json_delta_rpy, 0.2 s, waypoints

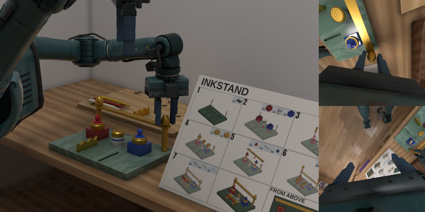R 332 -117 401, 0 0 -100, 0 100 0, 110. L 484 215 114, -1 0 -100, 99 14 -1, 31. Base. Camera 213 -1132 613, 17 93 -32, 98 -17 3

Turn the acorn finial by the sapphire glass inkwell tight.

{"right": {"position": {"x": 0.1, "y": 0.0, "z": 0.0}}, "left": {"position": {"x": 0.4, "y": -0.3, "z": 0.3}, "rotation": {"roll": 0.2, "pitch": 0.1, "yaw": 6.5}, "grip": 0.19}}
